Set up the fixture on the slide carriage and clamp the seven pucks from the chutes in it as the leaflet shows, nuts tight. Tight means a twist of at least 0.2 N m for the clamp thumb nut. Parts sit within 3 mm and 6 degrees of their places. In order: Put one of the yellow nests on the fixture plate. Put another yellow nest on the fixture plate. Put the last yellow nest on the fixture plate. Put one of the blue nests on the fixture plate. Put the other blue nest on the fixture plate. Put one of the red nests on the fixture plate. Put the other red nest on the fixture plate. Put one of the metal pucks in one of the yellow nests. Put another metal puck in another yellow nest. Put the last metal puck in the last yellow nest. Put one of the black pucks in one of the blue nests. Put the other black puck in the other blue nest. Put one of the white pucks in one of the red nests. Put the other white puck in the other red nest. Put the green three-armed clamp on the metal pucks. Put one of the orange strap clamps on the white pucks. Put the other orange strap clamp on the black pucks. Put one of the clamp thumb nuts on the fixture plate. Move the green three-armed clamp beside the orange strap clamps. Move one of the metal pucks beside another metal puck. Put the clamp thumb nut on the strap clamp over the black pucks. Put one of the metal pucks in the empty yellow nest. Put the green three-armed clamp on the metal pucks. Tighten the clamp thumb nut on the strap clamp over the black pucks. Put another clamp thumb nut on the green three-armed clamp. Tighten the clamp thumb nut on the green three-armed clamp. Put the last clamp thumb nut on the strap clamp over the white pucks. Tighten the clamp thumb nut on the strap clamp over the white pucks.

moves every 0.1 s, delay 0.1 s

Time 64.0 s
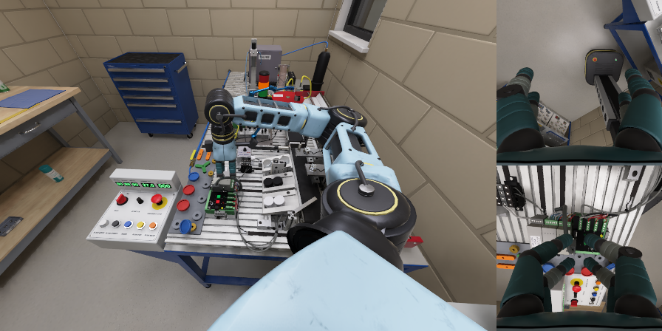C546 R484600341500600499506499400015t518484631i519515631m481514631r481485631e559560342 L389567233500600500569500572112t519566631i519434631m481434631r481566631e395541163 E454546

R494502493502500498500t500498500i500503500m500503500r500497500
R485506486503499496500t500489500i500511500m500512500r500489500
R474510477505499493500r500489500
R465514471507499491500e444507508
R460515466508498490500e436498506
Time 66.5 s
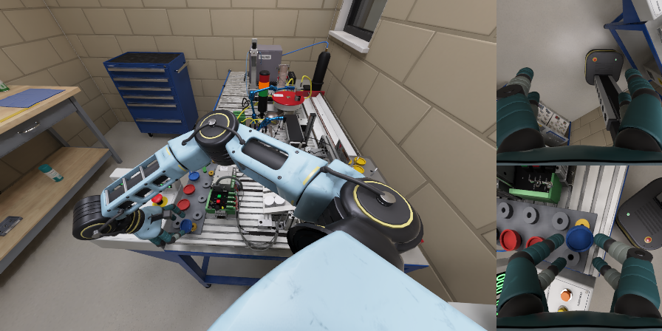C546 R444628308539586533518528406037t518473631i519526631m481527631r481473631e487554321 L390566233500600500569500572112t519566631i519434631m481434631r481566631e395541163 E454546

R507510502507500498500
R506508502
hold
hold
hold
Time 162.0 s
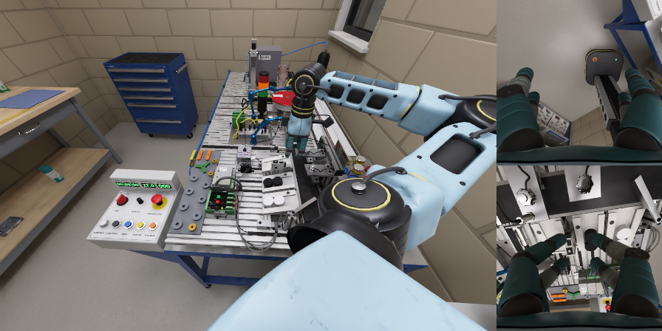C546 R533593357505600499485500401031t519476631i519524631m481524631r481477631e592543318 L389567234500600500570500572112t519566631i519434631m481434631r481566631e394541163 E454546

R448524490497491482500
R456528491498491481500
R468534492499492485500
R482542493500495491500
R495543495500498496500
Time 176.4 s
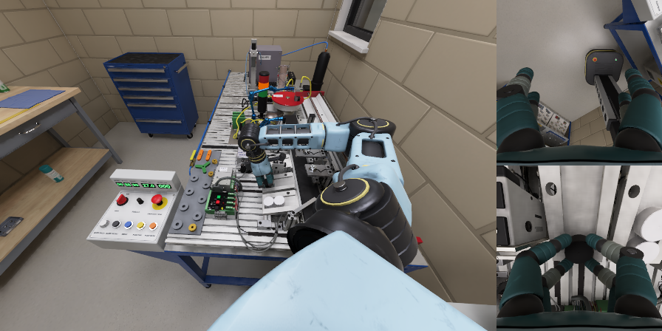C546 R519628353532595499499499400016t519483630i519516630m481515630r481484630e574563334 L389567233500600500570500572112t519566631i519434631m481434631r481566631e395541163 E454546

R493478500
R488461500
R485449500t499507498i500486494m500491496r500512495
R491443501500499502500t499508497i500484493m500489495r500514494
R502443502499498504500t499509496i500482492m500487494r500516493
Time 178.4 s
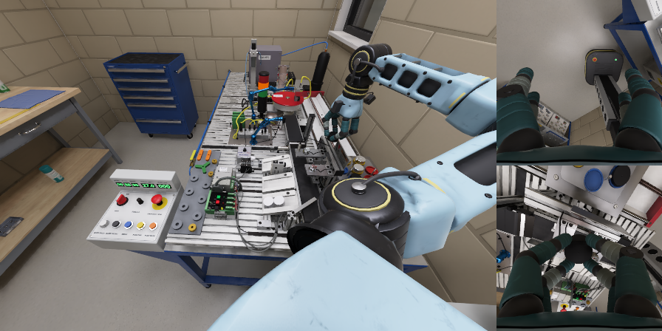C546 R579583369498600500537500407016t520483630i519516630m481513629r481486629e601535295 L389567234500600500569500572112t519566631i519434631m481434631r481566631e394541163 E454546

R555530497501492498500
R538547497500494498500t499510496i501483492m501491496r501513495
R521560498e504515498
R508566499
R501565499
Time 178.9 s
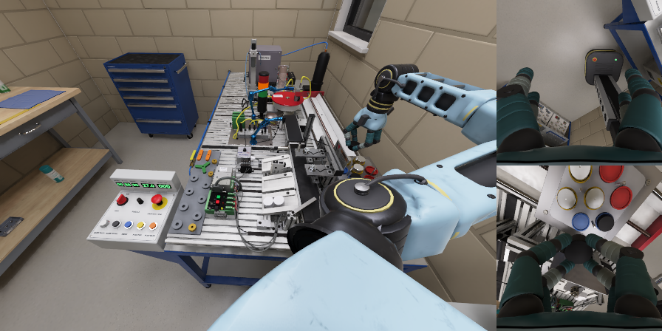C546 R598599369499600500546500411016t520484630i519516630m481513629r481486629e603539293 L389567234500600500570500572112t519566631i519434631m481434631r481566631e394541163 E454546

R499554499501500499500
R499540498
R499523498
hold
hold
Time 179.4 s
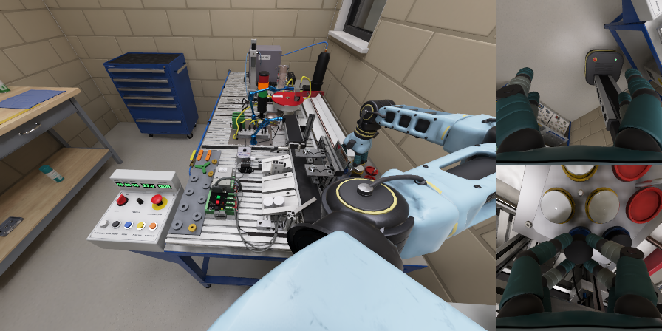C546 R598618369500600500546500411016t520484629i519516630m481514629r481486629e603542295 L389567234500600500569500572112t519566631i519434631m481434631r481566631e394541163 E454546

Rt498505499i501488496m501496499r501507498
Ri501488495m501496499r501507498
Ri501488495m501496499r501507497
R500500499t499506498i500488496m500493497r500509496
R500502498
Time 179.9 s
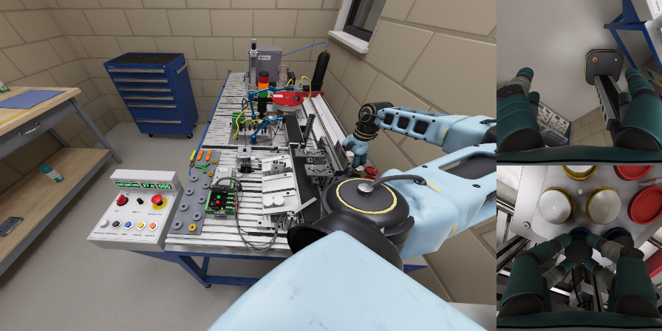C546 R598619369500600500546500411017t519483630i519516630m481514629r481485630e603542295 L389567234500600500570500572112t519566631i519434631m481434631r481566631e394541163 E454546

R500504498
R500506498
R500506498
R500506499
R500506499
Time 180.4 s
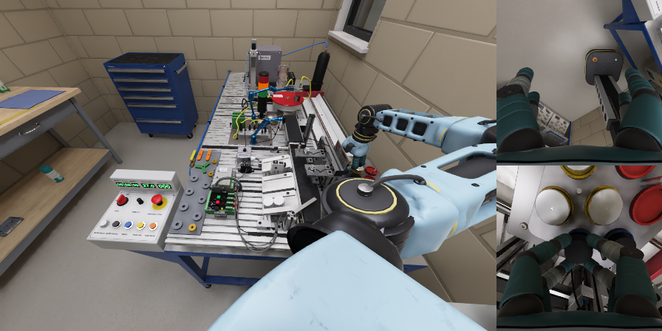C546 R598621368500600500546500411017t519483630i519516630m481514629r481486629e603542296 L389567234500600500570500572112t519566631i519434631m481434631r481566631e394541163 E454546

R500507499
R500505499
R500503499
Ri500487495m500492497
Rt499508497i500485494m500490496r500511495
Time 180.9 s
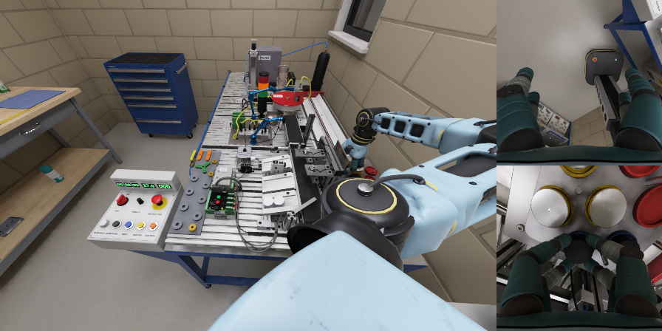C546 R598623369500600500546500411017t519483630i519516630m481514629r481486629e603543297 L389567234500600500570500572112t519566631i519434631m481434631r481566631e394541163 E454546

Rt499509496i500483493m500488495r500513494
Rt499510496r500514494
Rt500507498i500487495m500491497r500510496
R500500499t500502500i500496499m500497499r500503499
Rt500499500i500501500m500501500r500499500
R500499499t499497500i500503500m500504500r500497500
R500496499t499497500i500503500r500497500
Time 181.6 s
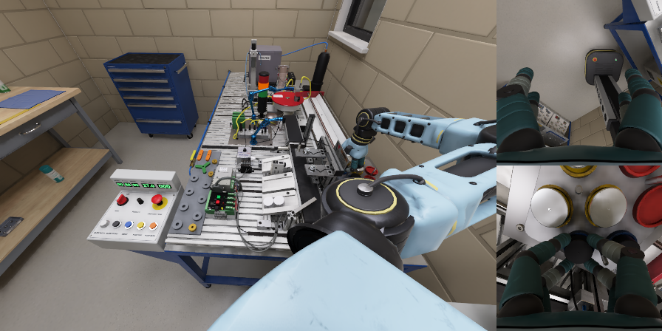C546 R598623369500600500546500411021t520481630i519518631m481515629r481484629e603543296 L389567234500600500569500572112t519566631i519434631m481434631r481566631e394541163 E454546

R501487499
R500476499t500499500
R500461498
R500447498i500502500m500503501r500497501e501491490
R500437498t500499500m500504501r500496501e500490491
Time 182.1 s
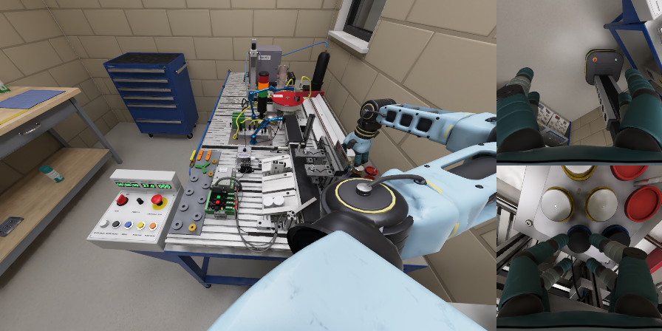C546 R598612368500600501546501411025t519479630i519520631m481518629r481482630e603540294 L389567234500600500570500572112t519566631i519434631m481434631r481566631e394541163 E454546

R499433499t500497501i500503500m500505502r500495501e499490494
R490434499499501500500m500504501r500496501e497488500
R478440500499503500500i500502500m500503501e496489504
R460456501499506500500
R445474501500509500500
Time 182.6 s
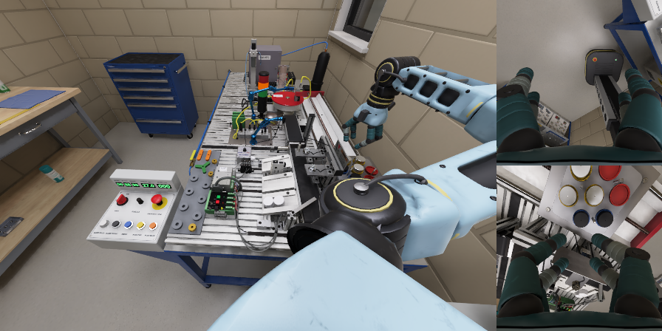C546 R591586369500600501543500410031t519476631i519524631m481523631r481477631e602535293 L389567234500600500569500572112t519566631i519434631m481434631r481566631e394541163 E454546

R435491499500510501500
R431501496500510501500m500501500
R431507490500510501500
R432511484500511501500
R434514480500511501500e495504517
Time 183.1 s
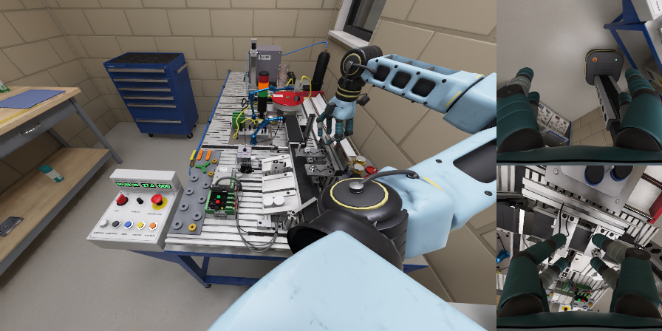C546 R564585367501600501530501405031t519476631i519524631m481524631r481476631e600533299 L389567234500600500570500572112t519566631i519434631m481434631r481566631e394541163 E454546

R435516477499511501500e494506520
R436516474499510502500e493508522
R438517471500510501500
R440517466500510496500
R442518462500510491500
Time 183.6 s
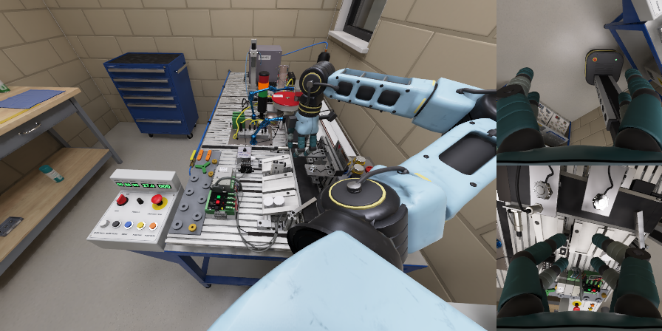C546 R537592356503600501515500401031t519476631i519524631m481524631r481476631e596536309 L389567233500600500570500572112t519566631i519434631m481434631r481566631e394541163 E454546

R444519457500510487500
R447520455501511485500
R453524454501511484500
R459529457501511484500
R472538464501508487500
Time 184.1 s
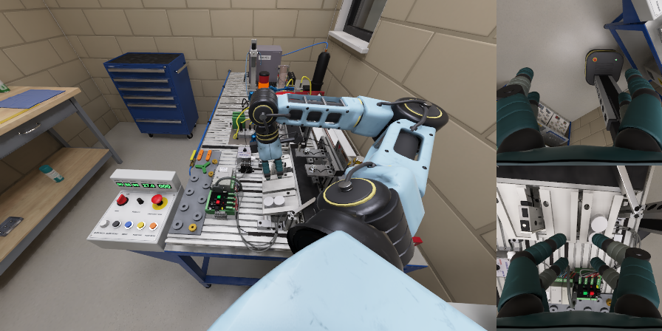C546 R517602338525597500500500400031t519476631i519524631m481524631r481476631e579554331 L389567233500600500570500572112t519566631i519434631m481434631r481566631e395541163 E454546

R486545473500505492500
R498543482
R505535490
R506521496500500500500
hold
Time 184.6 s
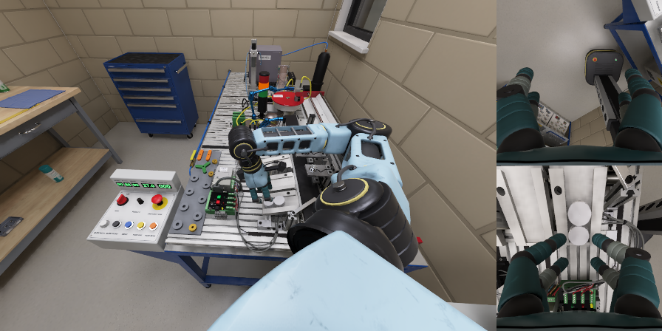C546 R514618331532595498495500400031t519476631i519524631m481524631r481476631e573564335 L389567233500600500570500572112t519566631i519434631m481434631r481566631e395541163 E454546

hold
hold
hold
hold
R503505499
R505511499
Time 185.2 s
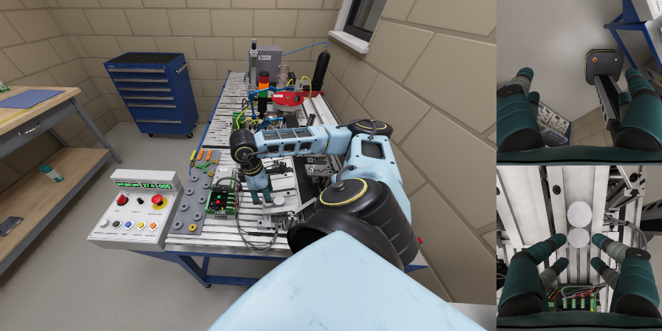C546 R514618331532595499495500400031t519476631i519524631m481524631r481476631e573564334 L389567233500600500570500572112t519566631i519434631m481434631r481566631e395541163 E454546

R507517499
R508521499
R508520499500500501500
R507516499
R505510499
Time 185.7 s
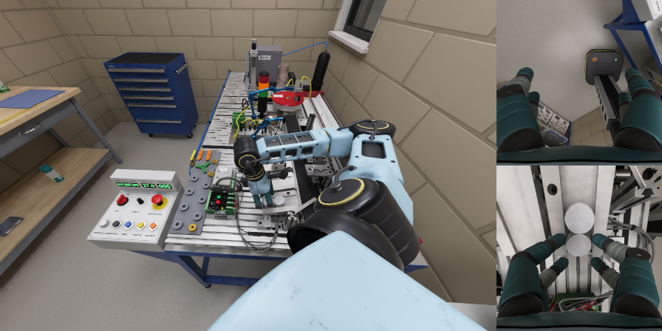C546 R517626331532595498495500400031t519476631i519524631m481524631r481476631e575563333 L389567233500600500570500572112t519566631i519434631m481434631r481566631e395541163 E454546

hold
hold
Rt500506500i500495500m500495500r500506500
Rt500512500i500489500m500489500r500512500
Rt500512500i500489500m500489500
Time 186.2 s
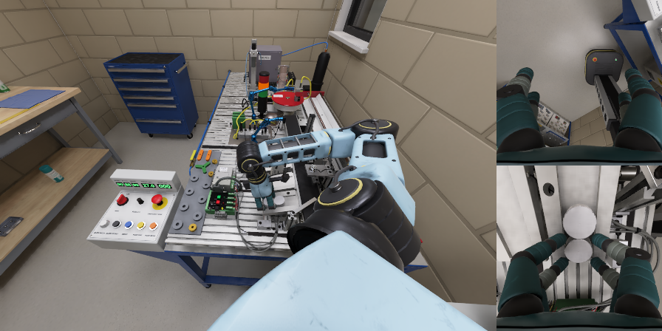C546 R518628331531595498495500400026t519479631i519522631m481522631r481479631e576563333 L389567233500600500570500572112t519566631i519434631m481434631r481566631e395541163 E454546

Rt499500500i500496501m500490500r500505500
Rt499503498i500496498m500497498r500503498
Rt499509496i500488495m500490495r500510495
Rt500512496i500486494m500489495r500514494
Rm500488495
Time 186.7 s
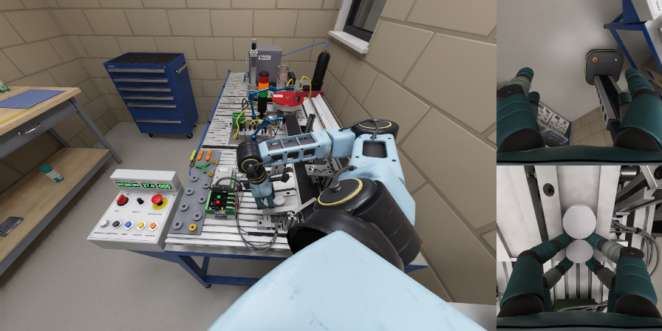C546 R518628331531595498495500400017t519484631i519517631m481516631r481485630e576563333 L389567233500600500570500572112t519566631i519434631m481434631r481566631e394541163 E454546

Rr500511496
Rt499509497
hold
hold
R497490500
R494479500
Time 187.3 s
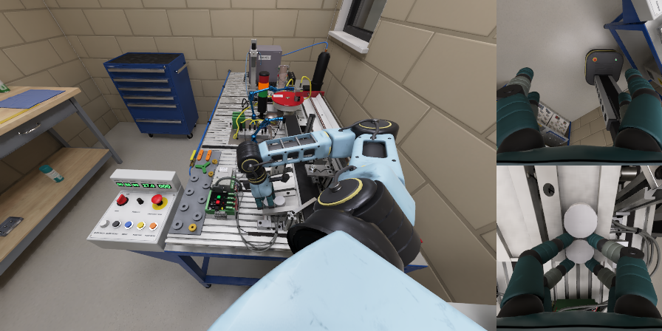C546 R517627331531595498495500400016t519485631i519517631m481516630r481486630e576563333 L389567233500600500570500572112t519566631i519434631m481434631r481566631e394541163 E454546

R489463500
R487451502i500486494
R491443508500501501500t499510496i500484493m500487495r500512495
R501442516501502504500t499511495i500482492m500485494r500514494
R517450527501504509500t499513495i500480492m500483493r500516494
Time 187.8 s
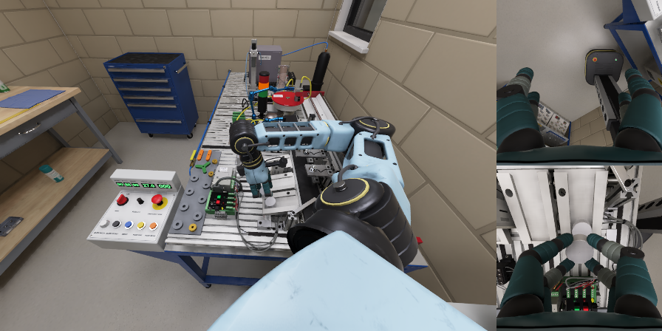C546 R514608334529596499494500400016t519485631i519517631m481515630r481486630e574561334 L389567233500600500570500572112t519566631i519434631m481434631r481566631e395541163 E454546

R532460535502506514500t499512495r500516493e546445465
R543469541502507517500t499510496i500484493m500486494r500513494e551439449
R549475543502508517500t499508497i500487495m500489496r500510496
R553479542502508516500
R555480540503508514500t499509497i500484494m500487495r500512496
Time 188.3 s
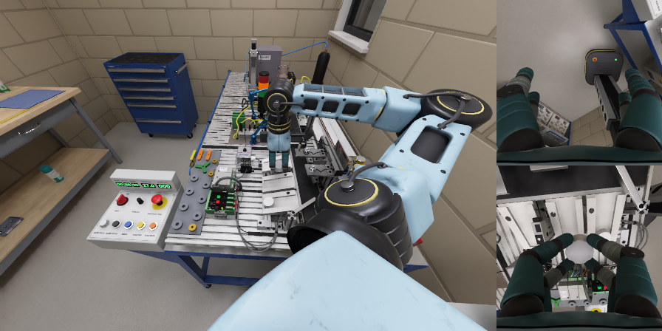C546 R529595350508600498485499401016t519485631i519517631m481515630r481486630e592538316 L389567233500600500569500572112t519566631i519434631m481434631r481566631e394541163 E454546

R557481535503508509500t499511496i500482493m500485494r500514495
R560482530502507504500t499512495i500480491m500483492r500516493
R562483525501507501500m500484493e509493476
R564483522500507499500i500481492e507496481
R565485518500508499500e506497482
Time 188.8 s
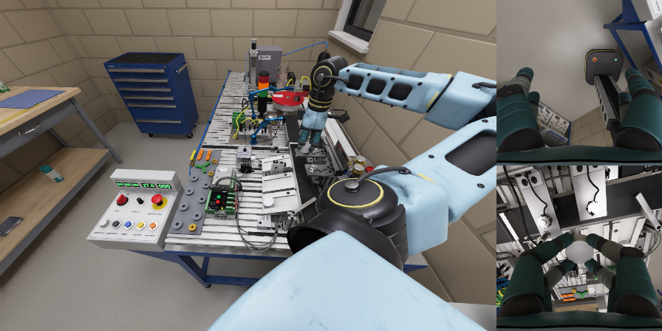C546 R554587364498600500474499403015t520486630i519517630m481515630r481486630e598533301 L389567233500600500569500572112t519566631i519434631m481434631r481566631e394541163 E454546

R567486513500508499500e505496483
R568489507501508499500e505496481
R568491500500508498500e505497480
R568494493500508498500
R567498488500507499500
